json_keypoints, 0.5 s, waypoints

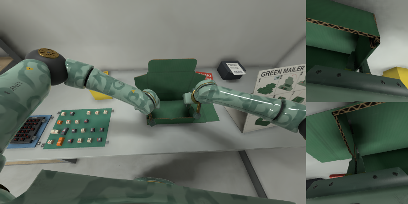R 533 -149 41, 43 7 -90, -17 99 -1, 2. L 488 73 39, 50 7 -86, -15 99 0, 13. Base. Head 6 54. Camera 139 8 560, 58 6 -81, 11 -99 0
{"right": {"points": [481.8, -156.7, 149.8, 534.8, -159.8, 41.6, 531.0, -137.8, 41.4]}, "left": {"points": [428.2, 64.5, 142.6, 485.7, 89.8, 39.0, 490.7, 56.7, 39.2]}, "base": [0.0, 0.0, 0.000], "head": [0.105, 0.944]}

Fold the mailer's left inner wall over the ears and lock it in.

{"right": {"points": [482.2, -156.0, 147.5, 534.5, -158.1, 39.1, 531.0, -138.4, 38.9]}, "left": {"points": [429.0, 64.5, 136.5, 486.7, 86.6, 32.8, 490.9, 59.9, 32.9]}}
